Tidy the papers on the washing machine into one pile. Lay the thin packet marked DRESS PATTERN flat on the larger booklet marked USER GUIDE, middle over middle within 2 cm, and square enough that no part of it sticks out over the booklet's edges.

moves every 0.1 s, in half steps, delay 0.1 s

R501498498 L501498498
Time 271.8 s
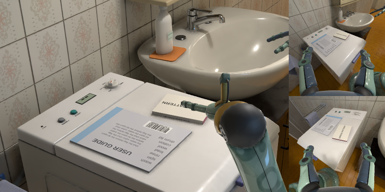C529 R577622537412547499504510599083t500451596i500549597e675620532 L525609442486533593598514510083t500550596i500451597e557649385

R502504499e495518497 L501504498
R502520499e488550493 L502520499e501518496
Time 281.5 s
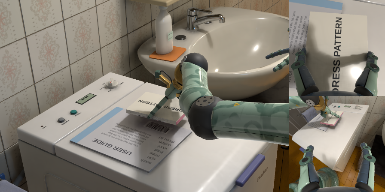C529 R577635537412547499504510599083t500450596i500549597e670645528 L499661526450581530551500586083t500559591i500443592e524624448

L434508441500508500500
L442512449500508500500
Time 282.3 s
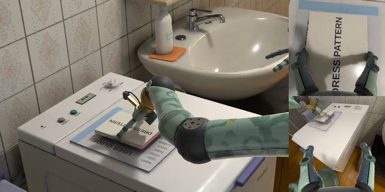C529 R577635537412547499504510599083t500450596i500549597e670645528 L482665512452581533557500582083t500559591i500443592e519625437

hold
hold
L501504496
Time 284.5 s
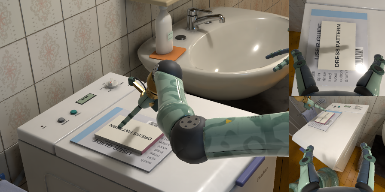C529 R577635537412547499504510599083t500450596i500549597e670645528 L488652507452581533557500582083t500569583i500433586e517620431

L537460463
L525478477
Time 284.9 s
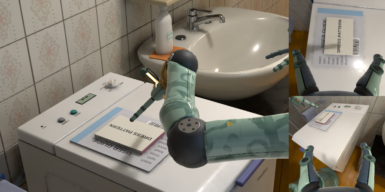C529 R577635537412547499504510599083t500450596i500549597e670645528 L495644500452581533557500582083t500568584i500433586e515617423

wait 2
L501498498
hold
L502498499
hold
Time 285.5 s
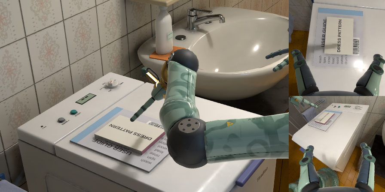C529 R577635537412547499504510599083t500450596i500549597e670645528 L495644500452581533557500582083t500568584i500433586e515617423

hold
hold
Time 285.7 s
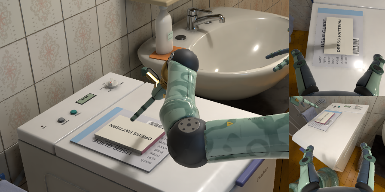C529 R577635537412547499504510599083t500450596i500549597e670645528 L495644500452581533557500582083t500568584i500433586e515617423

hold
hold
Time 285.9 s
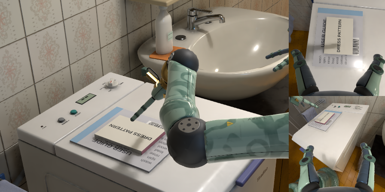C529 R577635537412547499504510599083t500450596i500549597e670645528 L495644500452581533557500582083t500568584i500433586e515617423

hold
hold
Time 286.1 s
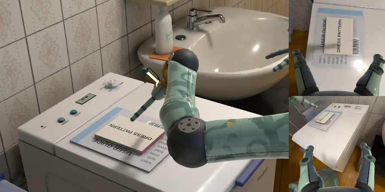C529 R577635537412547499504510599083t500450596i500549597e670645528 L495644500452581533557500582083t500568584i500433586e515617423

hold
hold
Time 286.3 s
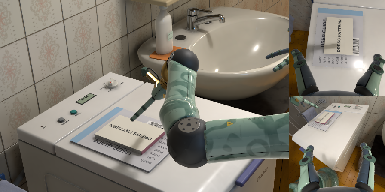C529 R577635537412547499504510599083t500450596i500549597e670645528 L495644500452581533557500582083t500568584i500433586e515617423

done
